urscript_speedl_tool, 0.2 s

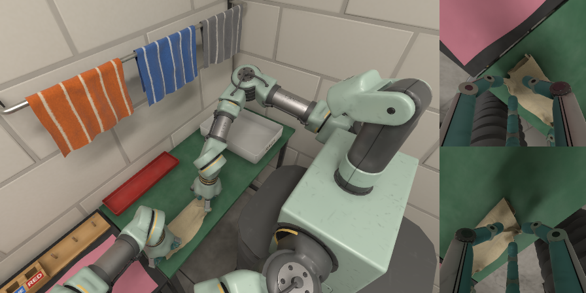R -71 753 458, -12 99 6, 89 13 -44, 35, tips 0 -26 146, 22 13 147, -22 13 147. L -200 752 286, -6 99 15, -68 -15 72, 36, tips 0 27 147, 22 -13 146, -23 -13 147. Base. Camera 1625, -2 72 70, 100 3 0

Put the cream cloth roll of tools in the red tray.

speedl(in_tool([0.004, -0.009, -0.008, -0.11, 0.02, -0.13]), a=5) # right
rq_move(115) # right
set_thumb([0.000, -0.084, 0.000]) # right
set_index([0.073, 0.043, 0.000]) # right
set_middle([-0.070, 0.043, 0.000]) # right
speedl(in_tool([0.000, 0.012, -0.005, 0.10, 0.07, 0.20]), a=5) # left
rq_move(113) # left
set_thumb([0.000, 0.084, 0.000]) # left
set_index([0.071, -0.044, 0.000]) # left
set_middle([-0.071, -0.044, 0.000]) # left
set_base([0.000, 0.000, 0.00])
